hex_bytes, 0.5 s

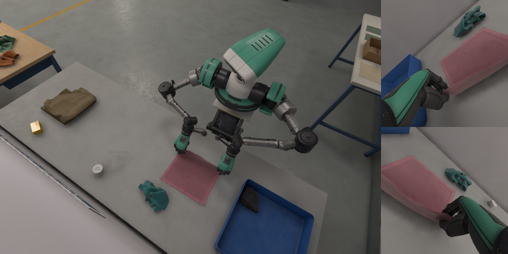R 12 1090 571, 4 100 7, -50 8 -86, 0, tips 16 42 123, 22 57 125, 4 54 124, -13 51 122, -27 54 110. L 230 1072 449, 3 100 7, 50 -8 86, 0, tips 16 -43 123, 21 -58 126, 4 -55 124, -12 -52 122, -27 -54 109. Base. Camera 1161, 4 82 57, 100 -5 0

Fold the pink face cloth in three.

7F68EE801B738297FEFFF80080080080080080080080080080080080080080080080A67781B4A57F77FDFFF800800800800800800800800800800800800800800800800800800
